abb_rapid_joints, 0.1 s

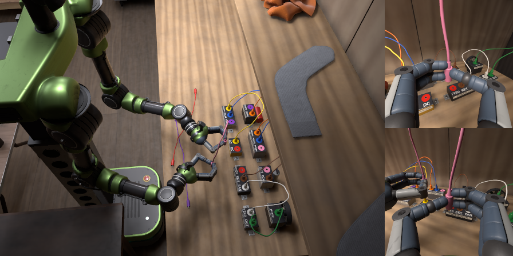R joints 26 -17 117 85 -85 8, 513 -201 196, 95 31 -3, 32 -95 7, 4, tips 0 -10 125, 12 12 131, -12 12 131. L joints -28 -2 103 70 -38 20, 578 -108 196, 91 -41 -2, -41 -91 -7, 3, tips 0 9 125, 12 -10 130, -12 -11 130. Torso joints 652. Base. Camera 373 -770 1284, 5 57 -82, 100 -10 0
T_ROB_R: MoveAbsJ [25.8,-17.2,117.2,85.3,-84.8,8.3], vmax, fine, tool0;
T_ROB_R: g_MoveTo 4.4;
T_ROB_R: Set_thumb [0.0,-9.7,124.8];
T_ROB_R: Set_index [11.5,11.9,130.8];
T_ROB_R: Set_middle [-11.5,11.8,131.0];
T_ROB_L: MoveAbsJ [-28.3,-2.4,103.4,70.0,-38.1,20.2], vmax, fine, tool0;
T_ROB_L: g_MoveTo 3.0;
T_ROB_L: Set_thumb [0.0,9.4,124.7];
T_ROB_L: Set_index [11.5,-10.0,129.6];
T_ROB_L: Set_middle [-11.5,-11.4,130.2];
Set_torso [652.5];
Set_base [0.0,0.0,0.0];

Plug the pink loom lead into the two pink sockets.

T_ROB_R: MoveAbsJ [25.8,-17.2,116.6,85.3,-84.9,7.8], vmax, fine, tool0;
T_ROB_R: g_MoveTo 0.0;
T_ROB_R: Set_thumb [0.0,5.4,115.3];
T_ROB_R: Set_index [11.5,-4.7,120.4];
T_ROB_R: Set_middle [-11.5,-4.2,120.7];
T_ROB_L: MoveAbsJ [-28.2,-2.5,102.8,70.7,-38.0,19.3], vmax, fine, tool0;
T_ROB_L: g_MoveTo 0.0;
T_ROB_L: Set_thumb [0.0,-10.7,108.6];
T_ROB_L: Set_index [11.5,9.4,116.6];
T_ROB_L: Set_middle [-11.5,10.4,115.9];
Set_torso [628.2];
